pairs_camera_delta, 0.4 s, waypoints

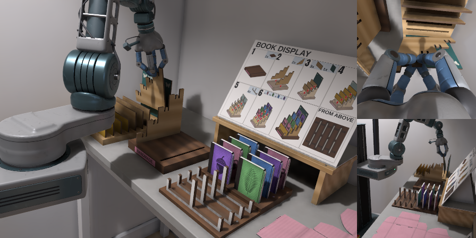R -93 -182 1174, 13 83 54, 0 -55 84, 7, tips 0 -14 155, 14 0 156, 0 12 156, -12 0 156. Base. Camera 492, 8 -93 -36

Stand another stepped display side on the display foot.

position x=-12 y=-52 z=-130 rotation rx=-0.5 ry=-23.7 rz=-8.4 grip=-7 thumb thumb_x=+0 thumb_y=+21 thumb_z=-12 index index_x=-33 index_y=+0 index_z=-24 middle middle_x=+0 middle_y=-32 middle_z=-24 ring ring_x=+33 ring_y=+0 ring_z=-24 | base forward=+0 left=+0 turn_left=+0.0
